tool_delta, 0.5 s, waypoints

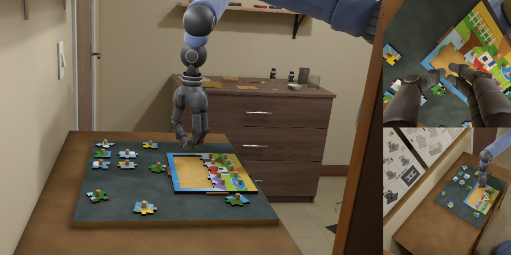R 15 421 1182, 0 100 -1, 77 -1 -63, 2, tips 0 -14 176, 15 12 178, -15 10 178. Base. Camera 510, 2 30 95, 100 -7 0

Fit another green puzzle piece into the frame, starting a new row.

R450490473500500500519t500491500i500509500m500512500 B500500500
